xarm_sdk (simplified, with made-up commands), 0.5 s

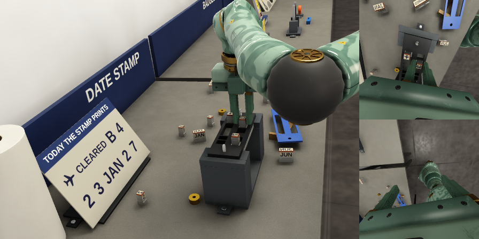R 388 -181 363, 0 -1 -100, -71 -71 1, 110. L 290 438 145, 0 1 -100, -81 -59 0, 18. Base. Camera -256 892 535, 78 -42 -47, -54 -83 -14
right.set_servo_cartesian([387.9, -181.3, 363.1, 179.6, -0.3, -44.9])
right.set_gripper_position(850)
left.set_servo_cartesian([290.0, 437.6, 144.9, -179.9, 0.3, -53.7])
left.set_gripper_position(141)
base.move(0.0, 0.0, 0.0)

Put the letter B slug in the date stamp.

right.set_servo_cartesian([388.1, -181.5, 363.1, 179.6, -0.2, -44.9])
left.set_servo_cartesian([300.8, 425.9, 184.7, -180.0, 0.3, -53.6])
left.set_gripper_position(203)
base.move(0.1, 0.0, 0.0)
